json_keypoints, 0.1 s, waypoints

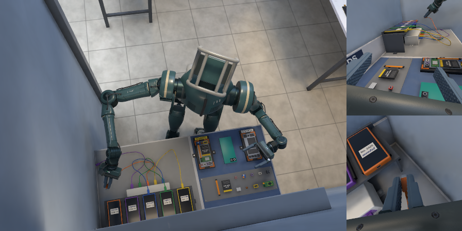R 610 -460 1006, 76 -11 -65, -15 -99 0, 11. L 349 320 1000, 55 -83 -7, -80 -50 -35, 110. Base. Camera 690 -162 2515, -33 0 -94, -13 99 5
{"right": {"points": [519.7, -445.8, 1083.2, 612.7, -444.1, 1005.8, 608.0, -474.9, 1005.7]}, "left": {"points": [282.9, 420.0, 1008.8, 297.2, 287.9, 977.7, 400.6, 352.3, 1023.1]}, "base": [0.0, 0.0, 0.000]}

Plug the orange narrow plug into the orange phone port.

{"right": {"points": [537.9, -443.7, 1076.1, 627.5, -422.2, 998.6, 630.1, -442.3, 998.6]}, "left": {"points": [283.0, 420.1, 1009.1, 297.3, 288.0, 978.0, 400.7, 352.4, 1023.4]}, "base": [0.3, 0.1, 0.001]}
